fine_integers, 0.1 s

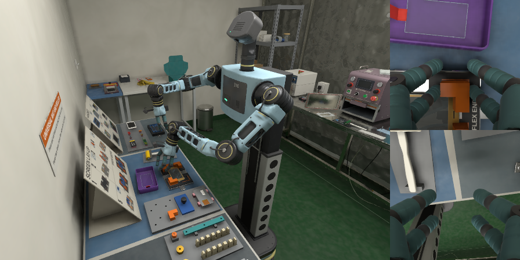R 395 -310 145, -9 2 -100, -15 -99 0, 42, tips 19 -29 131, 19 29 131, -19 29 131, -19 -29 131. L 476 -64 39, 41 1 -91, 0 -100 -1, 27, tips 19 22 131, 19 -22 131, -19 -24 131, -19 24 131. Base. Camera 685 845 708, -36 -82 -45, -92 40 -1
39509,-31048,14473,-31207,2347,1503,4183,1858,-2905,13068,1857,2898,13077,-1857,2916,13098,-1857,-2921,13102,47644,-6422,3922,-30645,0,-6653,2718,1864,2165,13074,1857,-2173,13086,-1857,-2364,13131,-1857,2375,13143,0,0,0

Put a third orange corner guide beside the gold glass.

39499,-31070,14464,-31209,2348,1501,4210,1858,-2995,13054,1857,2908,13071,-1857,2952,13103,-1857,-2962,13091,47644,-6422,3857,-30647,-24,-6674,2765,1863,2184,13078,1857,-2205,13094,-1857,-162,12331,-1857,79,12346,-11,10,0
